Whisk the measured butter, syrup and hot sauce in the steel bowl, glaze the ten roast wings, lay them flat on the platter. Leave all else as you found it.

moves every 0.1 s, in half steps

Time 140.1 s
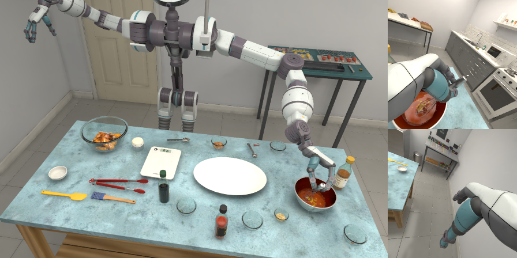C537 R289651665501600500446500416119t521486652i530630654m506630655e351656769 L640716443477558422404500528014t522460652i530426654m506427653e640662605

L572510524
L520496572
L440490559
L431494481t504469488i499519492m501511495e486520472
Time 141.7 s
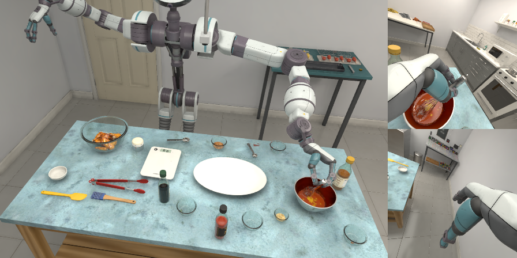C537 R291650666500600499446499416119t521486652i530630654m506630655e351656768 L641716453477557421404500528014t521460652i528425654m506427654e643657611

L482500414
L546508441
L572510524
L521498574
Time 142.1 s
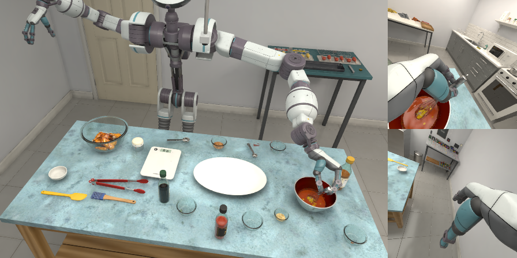C537 R289651661500600500446501416119t521486652i530630654m506630655e351656768 L648718446477558422404500528013t522460652i528425654m506427654e641660607

L440488561
L431494481
L484500413
L547512443
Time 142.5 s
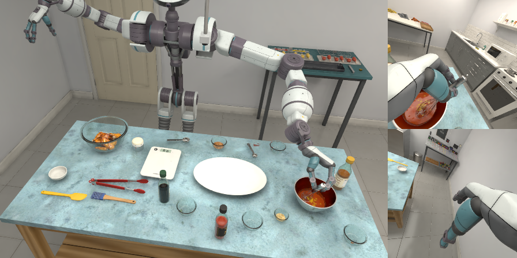C537 R289651665501600500446500416119t521486652i530630654m506630655e351656769 L640716443477558422404500528013t522460652i528425654m506427654e640663605

L574510522
L526496567
L449488554
L437492495
